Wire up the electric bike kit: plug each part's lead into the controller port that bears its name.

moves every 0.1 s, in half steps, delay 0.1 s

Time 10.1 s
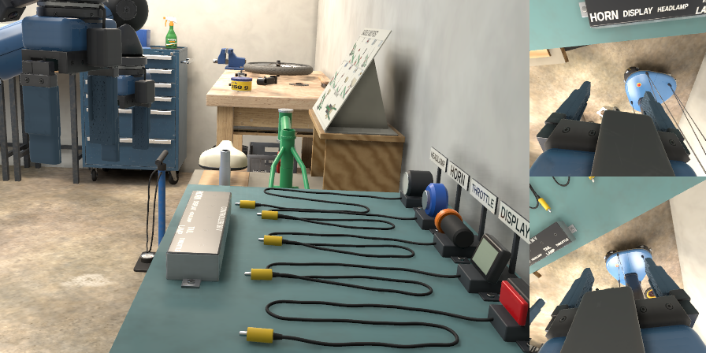C515 R451534407500600500472500404094e378500386 L442556504500600500472500404094e369518480

hold
B501502501
B505506504
B510512507
B515518511
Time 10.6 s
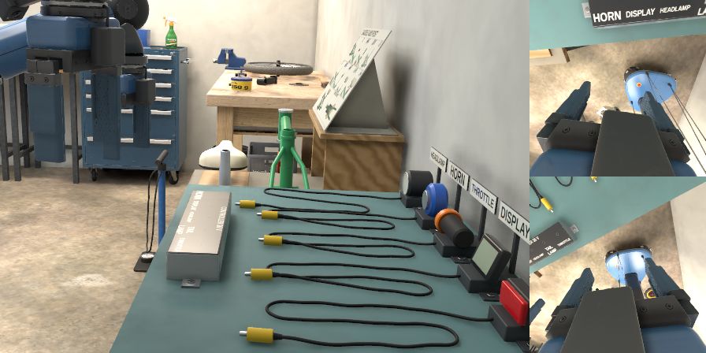C515 R452533408501600500473500404094e379500387 L443555506500600500473500404094e370518481

B519524514
B523529517
B527534519
B529537522
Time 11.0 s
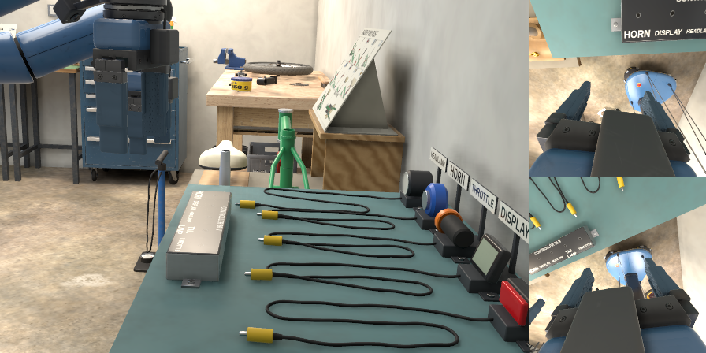C515 R463534421500600500477500403094e391500397 L450556518500600500477500403094e378518491

B531540523
B532542525
B534543525
B534543526
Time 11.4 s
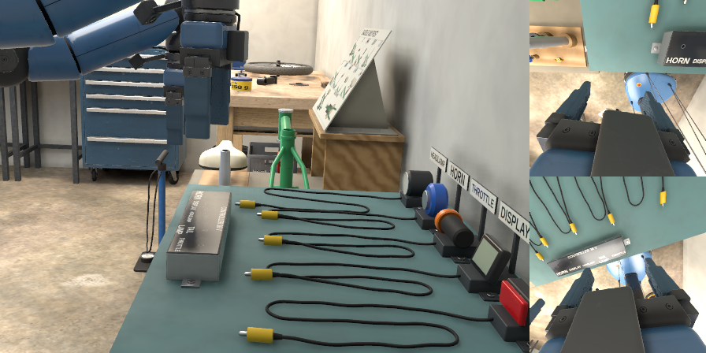C515 R484534448500600500485500401094e411500416 L463556544500600500485500401094e392518508

B534543525
B532542524
B530539523
B528536522
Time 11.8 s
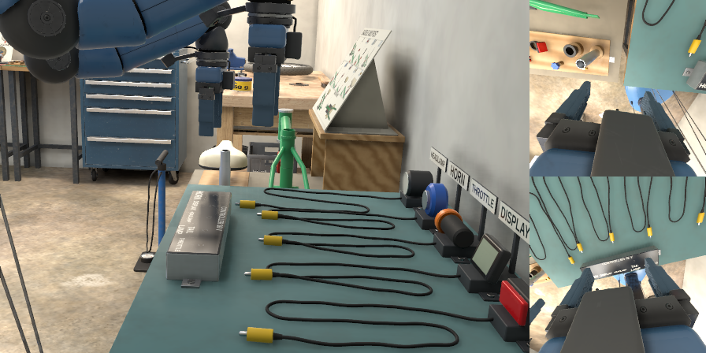C515 R500534473500600500492500400094e432500438 L472556566500600500492500400094e405518528

B525532519
B522528516
R497498496 B518522514
B514517511
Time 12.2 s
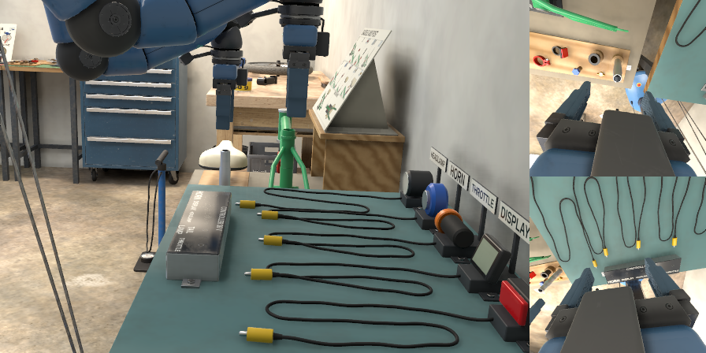C515 R513534497500600500498500400094e446500456 L479556589500600500498500400094e413518545

B509511507
B504505503
hold
hold
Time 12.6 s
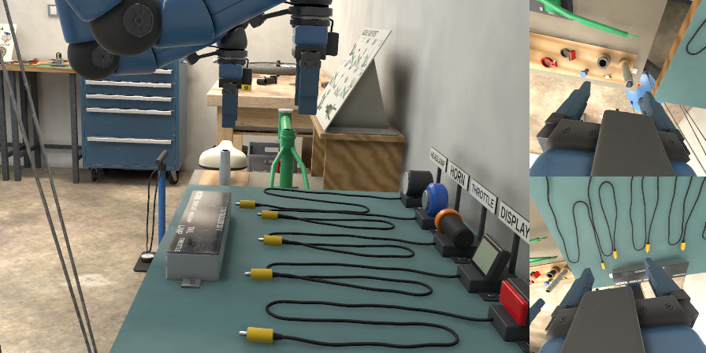C515 R516534504500600500500500400094e451500463 L481557595500600500500500400094e417518551

hold
hold
hold
hold
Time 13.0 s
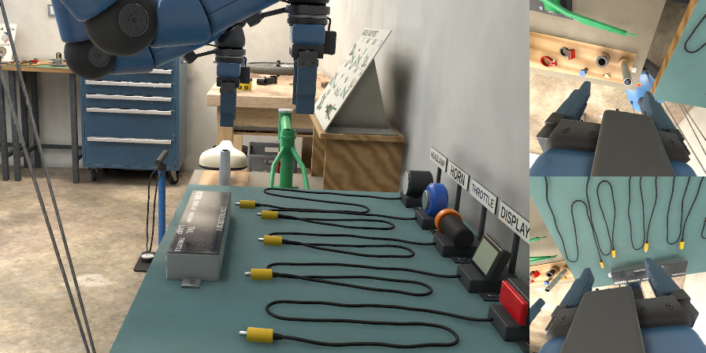C515 R515534502500600500500500400094e451500463 L480556594500600500500500400094e416518550

hold
hold
hold
R495510475501500494460
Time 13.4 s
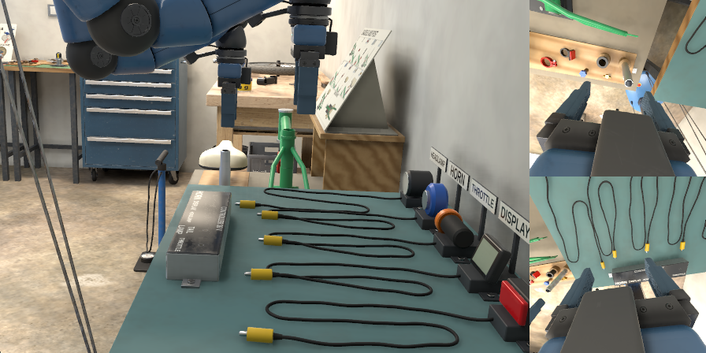C515 R516534503500600500500500400094e451500463 L480556594500600500500500400094e416518551

R495524450501498489460
R491534427500498496460
R485540413498498504500
R484544407498498508500
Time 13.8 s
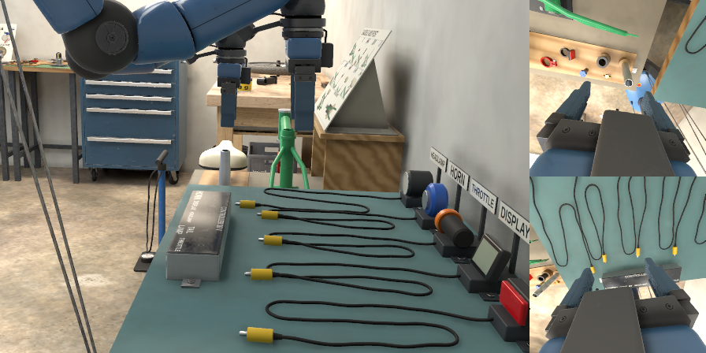C515 R514538493504600501501501400094e446506457 L480556594500600500500500400094e416518551

R483546409500498509460
R483546409501498512469
R482548411499498515500
R482550411498498517500
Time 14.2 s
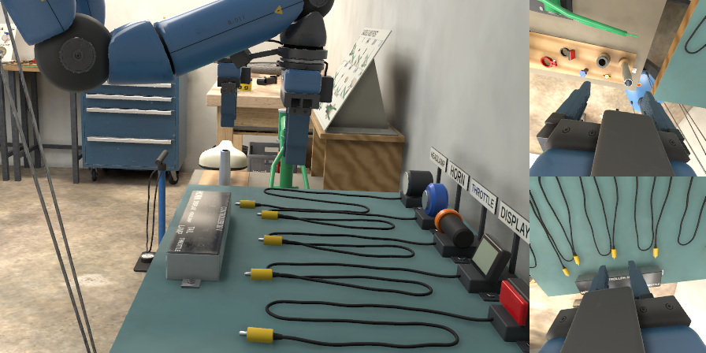C515 R510550470496600501503501400036e440511446 L480556594500600500500500400094e416518551

R483550414498498517500
R482554415499498520500
R482554420499498520500
R487546439500498513500
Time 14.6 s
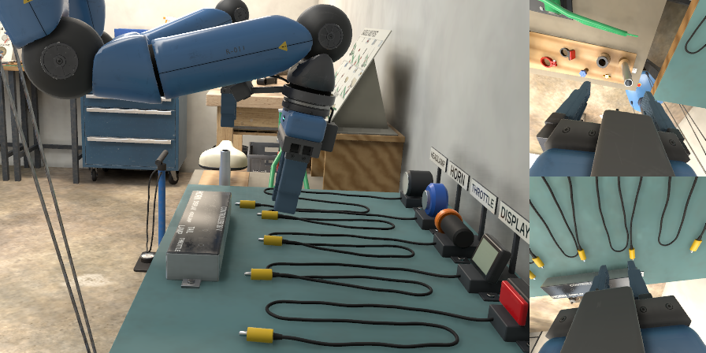C515 R507560453483599500504501400036e439512440 L480556594500600500500500400094e416518551

R493534462499498506500
R496518482498500504500
hold
hold
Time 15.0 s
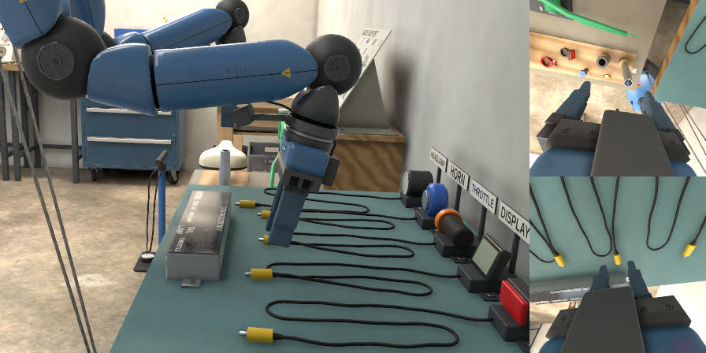C515 R505568443476597499505501400036e439512437 L480556594500600500500500400094e416518551

hold
R491508500498500508488
R482518500498500517500
R481528501499500522500
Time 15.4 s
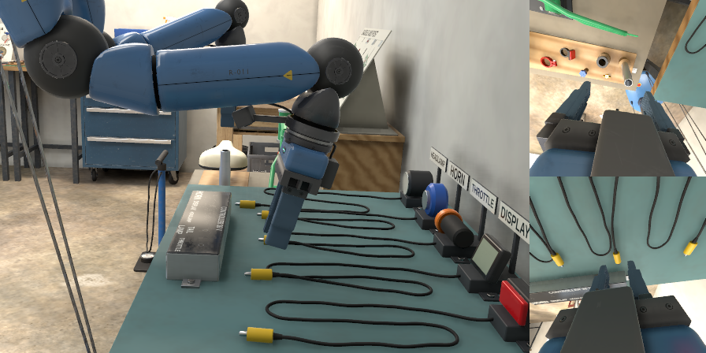C515 R503570443471596498505500400036e440512437 L480556594500600500500500400094e416518551

R486534501499502522500
R491542500499502515500
R496544500499500506500
R497528501
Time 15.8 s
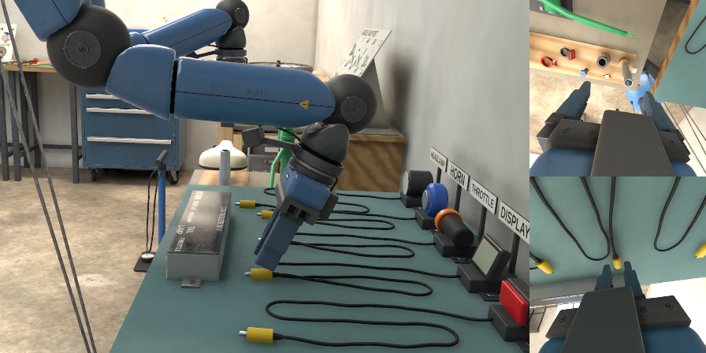C515 R501578443458591498504500400024e447509438 L480556594500600500500500400094e416518551

R500512500500500500500
hold
hold
R500500500500500500476
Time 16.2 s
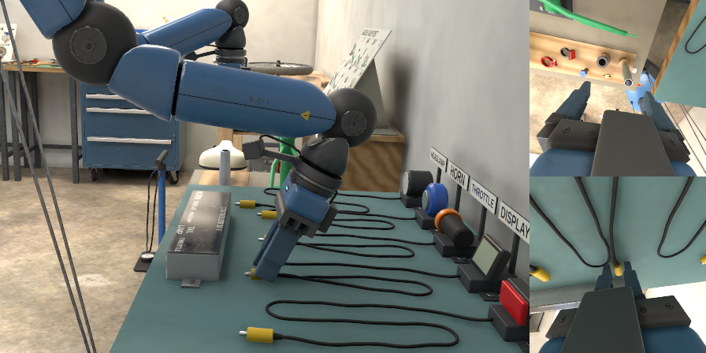C515 R501581443458591498505500400024e448508438 L480556594500600500500500400094e416518551

hold
hold
hold
hold
hold
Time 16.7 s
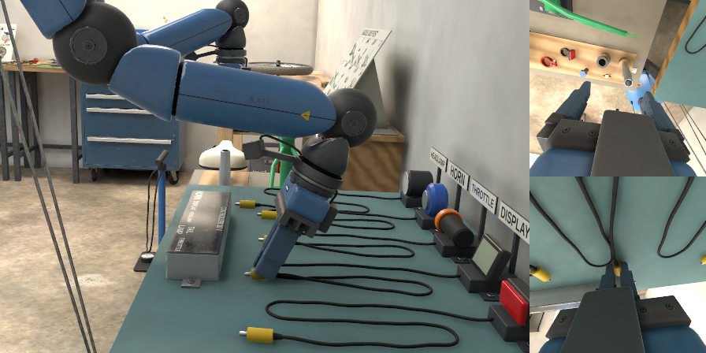C515 R501581443458591498505500400013e448508438 L480556594500600500500500400094e416518551

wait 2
R502478501501500489500
R503454504501498480500
R498442508501496473500
R494438515502496467500
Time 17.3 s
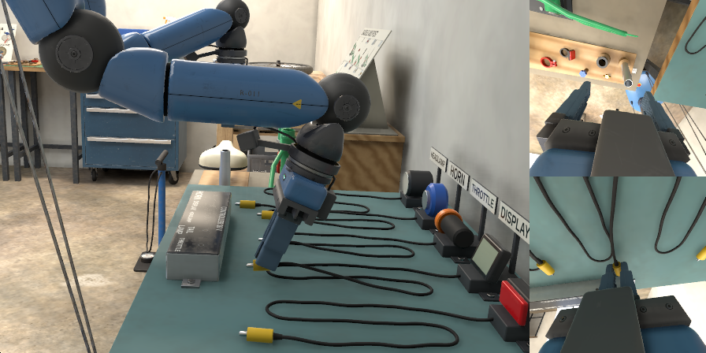C515 R501576444465594498505500400013e443511437 L480556594500600500500500400094e416518551

R490446524503494465500
R488460532504490466500
R484474539504488466500
R481482544504488466500
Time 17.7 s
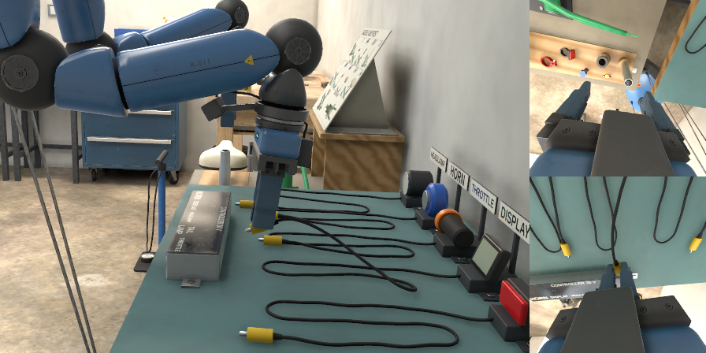C515 R499565449491600499510500401013e427516437 L480556594500600500500500400094e416518551

R477488547506486467500
R474490549506486467500
R473492551508486468500
R474494552508484468500
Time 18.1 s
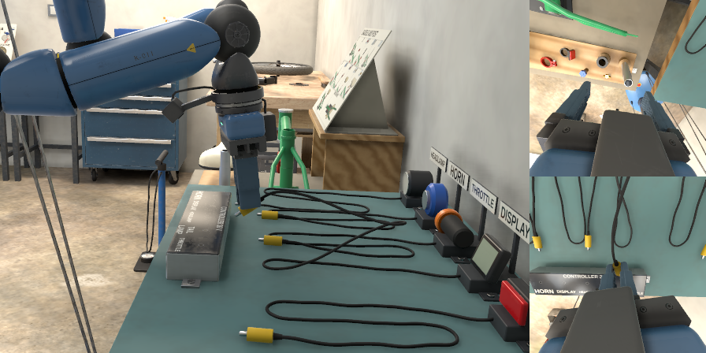C515 R495562458513599503519500402013e409519435 L480556594500600500500500400094e416518551

R474494554508484468500
R473494556510484469500
R474496554512484470500
R472496553513484471500
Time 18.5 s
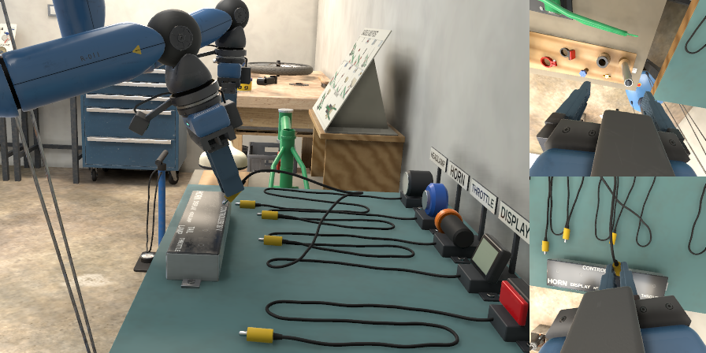C515 R488560471539591513532499405013e394519429 L480556594500600500500500400094e416518551

R473494551514486469500
R475494550514486469500
R477496547514486469500
R480498542516488470500
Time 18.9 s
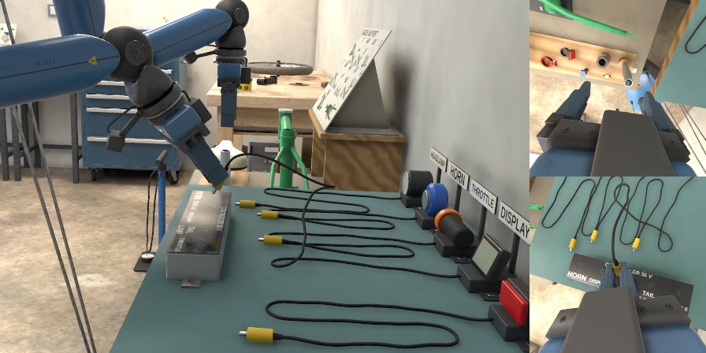C515 R482559483557578527543500410013e385516420 L480556594500600500500500400094e416518551

R485502533517492468500
R490506524517494468500
R494506515513496475500
R498506508508498484500
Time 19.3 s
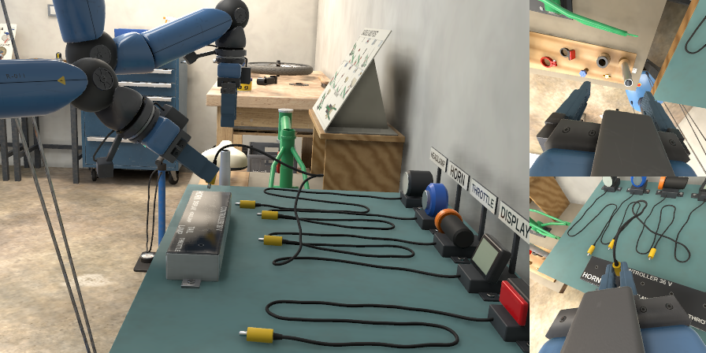C515 R479560490571559539549500413013e381514411 L480556594500600500500500400094e416518551

R500504504506498492500
R500502500
hold
hold
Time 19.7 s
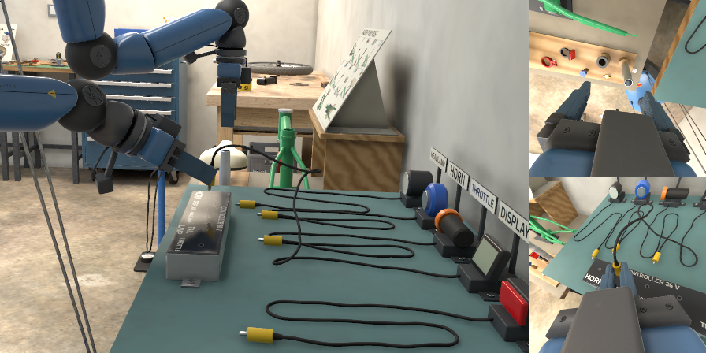C515 R479560491574551543550500413013e380513410 L480556594500600500500500400094e416518551

hold
hold
hold
R504512500504502488500
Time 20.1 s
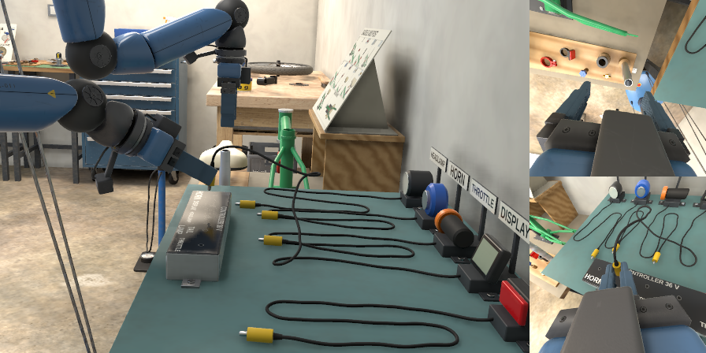C515 R479560491574551543550500413013e380513410 L480556594500600500500500400094e416518551

R504524502509502480500
R498526504507498488500
R499520502
R500514500
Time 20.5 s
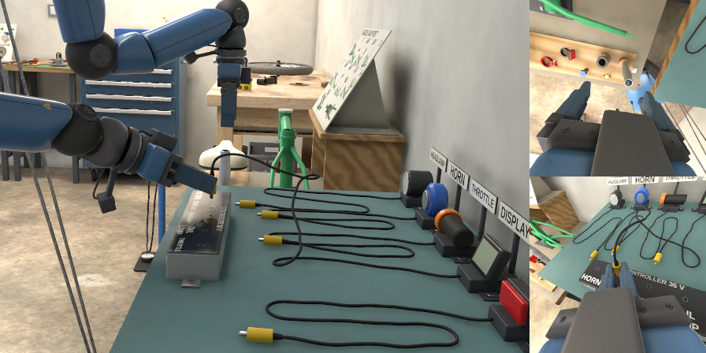C515 R479565492579542545550499413013e381513410 L480556594500600500500500400094e416518551

R500512500
R500514500
R498516499499500502500
R499522497497500505500
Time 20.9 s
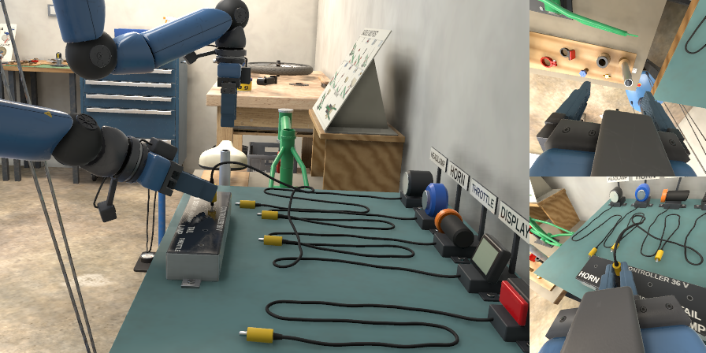C515 R479568492579542545550499413013e382514411 L480556594500600500500500400094e416518551

R497528496496500507500
R496532495496502507500
R496536495494502508500
R497534494493500510500
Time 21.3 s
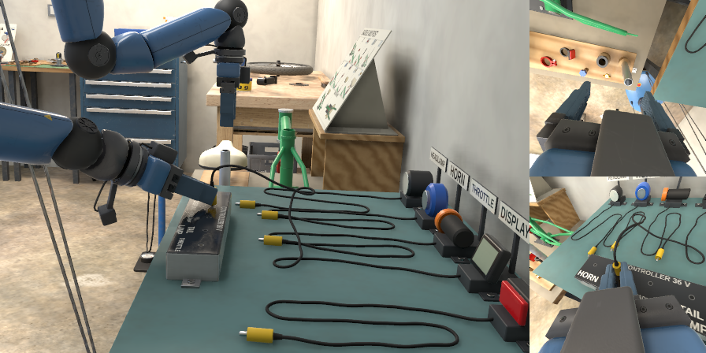C515 R479569492579542545550500413013e382514412 L480556594500600500500500400094e416518551

R495534493
hold
hold
hold
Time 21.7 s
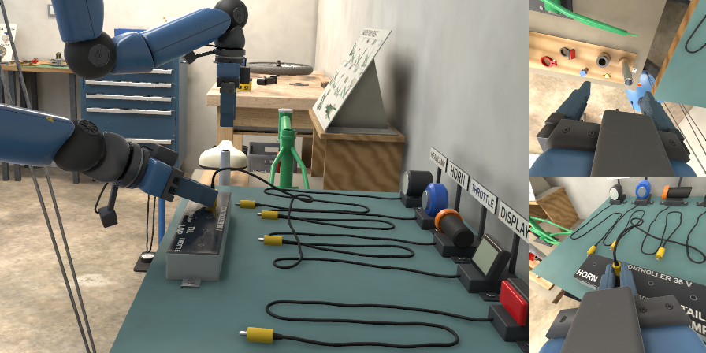C515 R479570492578543545550500414013e383514412 L480556594500600500500500400094e416518551

hold
hold
R496520495497502505500
R496508498499502502500
R498502499499500502500
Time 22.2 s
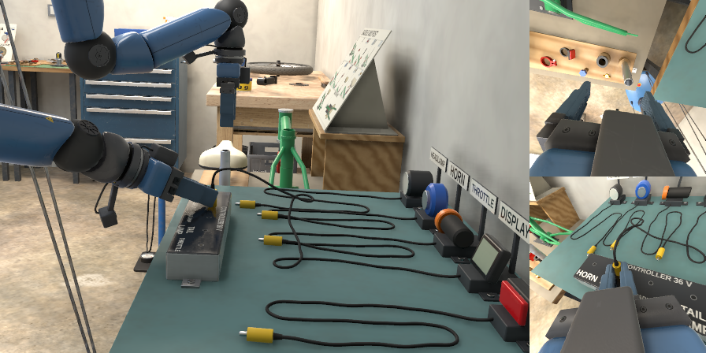C515 R479570492579542545550500413013e383514412 L480556594500600500500500400094e416518551

R497498501500500500500
R497496501
hold
hold
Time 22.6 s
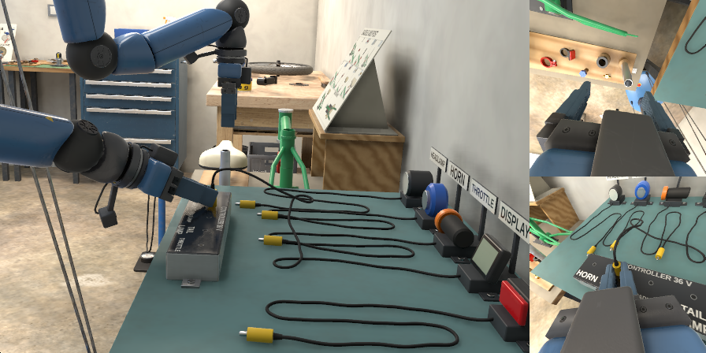C515 R479570492579542545550500413013e383514411 L480556594500600500500500400094e416518551

L505500482500500500460
L514498460500502500460
L522498437500502500460
L529498420499502502500
